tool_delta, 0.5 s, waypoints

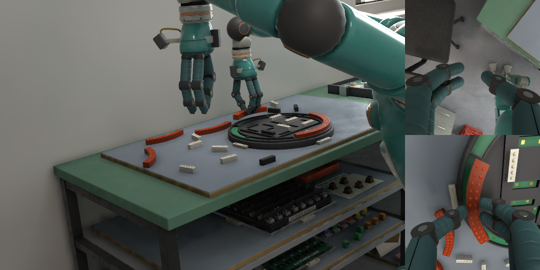R 99 387 1615, 3 100 -6, 62 -6 -78, 14, tips 0 -14 145, 12 16 147, -12 17 146. L -21 223 1002, -2 100 -5, 34 5 94, 24, tips 0 21 145, 12 -20 146, -12 -20 146. Base. Camera 463, -2 27 96, 100 9 0

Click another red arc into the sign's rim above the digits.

R505495506500500500487t500516493i500488495m500487495 L500500500499500500499t500500500i500500500m500500500 B501500500
